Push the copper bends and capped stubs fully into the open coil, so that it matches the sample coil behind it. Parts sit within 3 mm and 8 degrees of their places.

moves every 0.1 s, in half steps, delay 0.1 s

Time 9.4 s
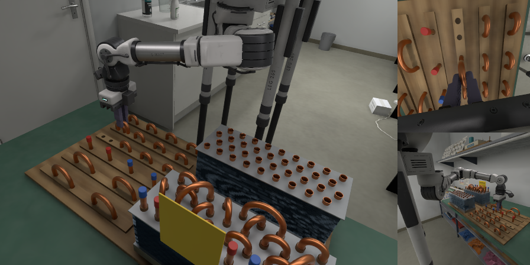C537 R452620413499600500541501591012e541548399

R592456448500480498500
R591456446500482498500
R591456446500482500500
R592454448502482500500
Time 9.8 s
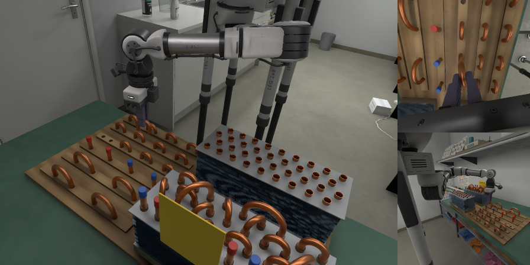C537 R471610402500600499528501596012e561544404

R593456448500482498500
R593460446500480498500
R593464446500480500500
R595468444500482500500
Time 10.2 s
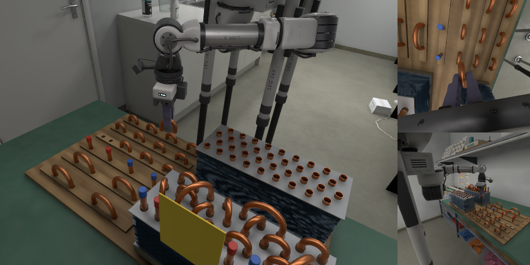C537 R491601391500600500514500599012e579540412

R597474443500482498500
R597480443500482498500
R599486443500480500500
R599490443500480500500
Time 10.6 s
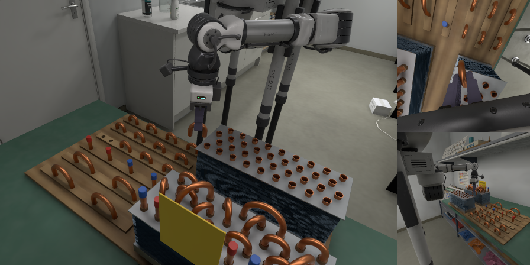C537 R511595380500600500501500600012e591539421

R599494443500482500500
R599496441500482498500
R601496441500482498500
R601496441500480498500
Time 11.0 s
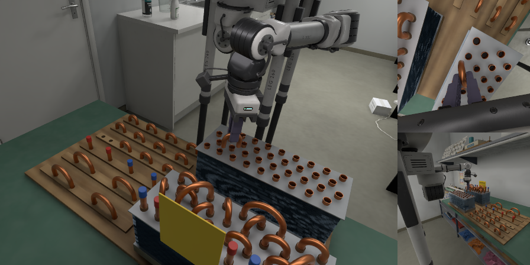C537 R534593366500600500485500599012e600541429

R601496443498480500500
R599496443498482500500
R599496443500482500500
R599496441500482498500
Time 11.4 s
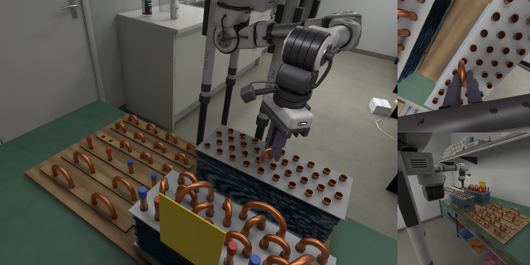C537 R553593356499600500473500596012e603542431

R597498441498482498500
R595500444498482498500
R584506451500484498500
R565512462500488498500
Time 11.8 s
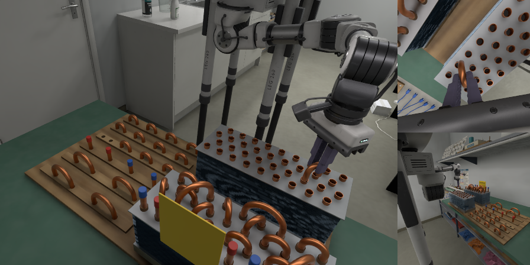C537 R573592344499600500461500592012e602544429

R537520476498492500500
R515524490
R504518497
hold
